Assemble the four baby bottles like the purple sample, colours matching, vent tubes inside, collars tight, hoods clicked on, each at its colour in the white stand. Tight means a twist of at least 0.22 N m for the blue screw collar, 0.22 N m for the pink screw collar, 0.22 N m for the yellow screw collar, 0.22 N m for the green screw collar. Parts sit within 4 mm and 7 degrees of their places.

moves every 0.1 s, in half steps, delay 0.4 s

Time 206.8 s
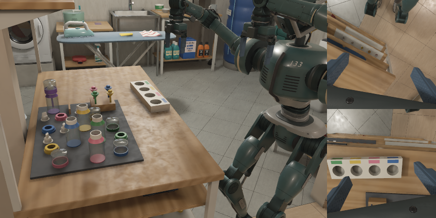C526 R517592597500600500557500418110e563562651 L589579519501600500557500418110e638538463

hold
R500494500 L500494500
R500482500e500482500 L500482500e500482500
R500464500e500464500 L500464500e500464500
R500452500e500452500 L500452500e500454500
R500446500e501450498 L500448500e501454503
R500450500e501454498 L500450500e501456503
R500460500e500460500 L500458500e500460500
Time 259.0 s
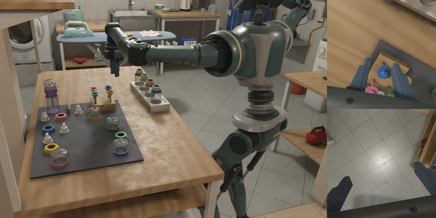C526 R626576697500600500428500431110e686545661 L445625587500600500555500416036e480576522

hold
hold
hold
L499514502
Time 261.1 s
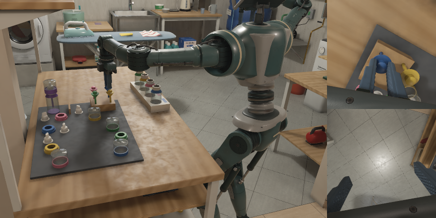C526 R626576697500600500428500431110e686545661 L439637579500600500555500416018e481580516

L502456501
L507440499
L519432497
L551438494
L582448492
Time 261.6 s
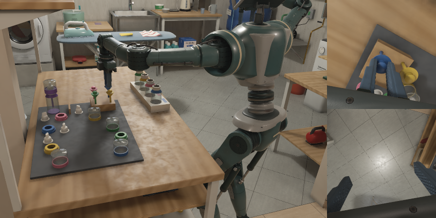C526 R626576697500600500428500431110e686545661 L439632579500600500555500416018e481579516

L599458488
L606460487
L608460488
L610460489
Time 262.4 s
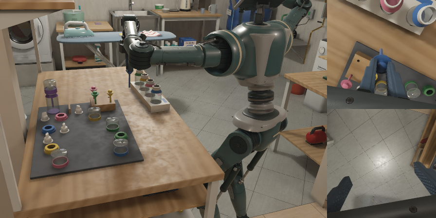C526 R626576697500600500428500431110e686545661 L468612576499600500555501416018e483574505

L569492493
L537514496
L513518499
L506510501
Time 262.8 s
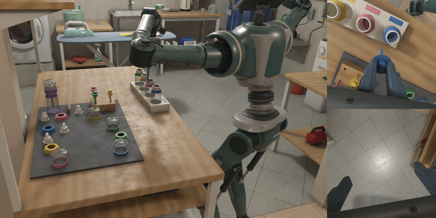C526 R626576697500600500428500431110e686545661 L490604574499600500555501416018e485571502

hold
hold
hold
L499518502
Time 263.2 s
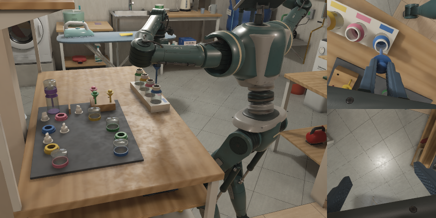C526 R626576697500600500428500431110e686545661 L497605574500600500555500416018e485570502

L500536504
L500544504
L501544503499500502500
L500554500
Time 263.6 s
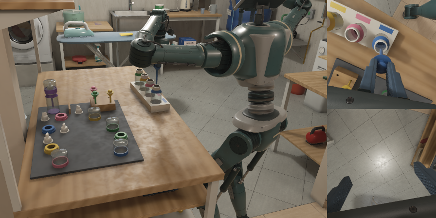C526 R626576697500600500428500431110e686545661 L498606574500600500555500416018e485570502

L500566500
L498562499
L498550499
L500536500
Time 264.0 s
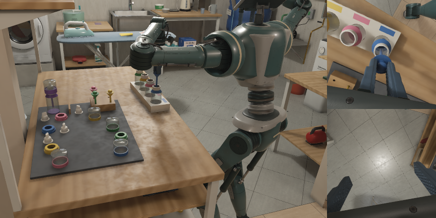C526 R626576697500600500428500431110e686545661 L498615574500600500555500416018e484573501

L500526500
L499512502
hold
L500500500
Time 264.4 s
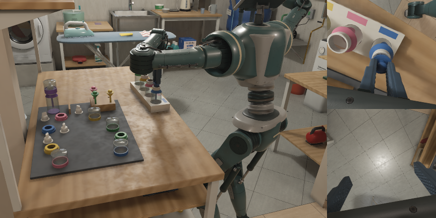C526 R626576697500600500428500431110e686545661 L498628574500600499555500416018e485577500

hold
L500500500500500500516
hold
hold
hold
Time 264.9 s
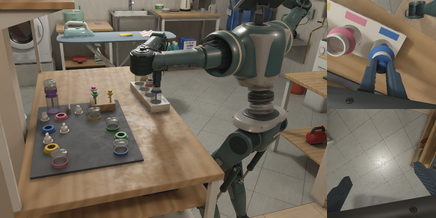C526 R626576697500600500428500431110e686545661 L498630574500600500555500416018e485578500

L500496500
L498478499
L489462500
L452468501
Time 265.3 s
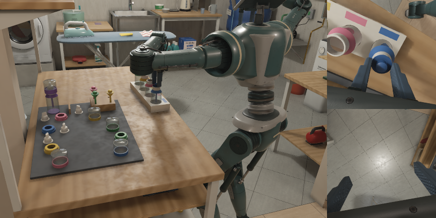C526 R626576697500600500428500431110e686545661 L498630574500600500555500416034e485578500

L412486501e505492493
L391496501e502494494
L388498502e498496504
L386500501
